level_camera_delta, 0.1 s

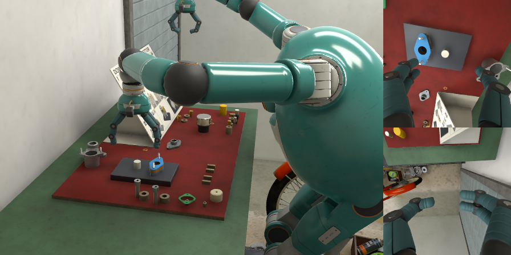R -23 312 1790, -1 100 0, -98 -1 18, 42, tips 0 -30 129, 12 29 130, -12 29 130. L -153 500 1081, 0 100 0, -100 0 8, 110, tips 0 65 146, 12 -62 147, -12 -62 147. Base. Camera 610, 1 39 92, 100 -2 0

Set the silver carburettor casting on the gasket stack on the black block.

R500500500500500500499t500500500i500500500m500500500 L484502507500497500485t500493500i500512500m500512500 B500500500
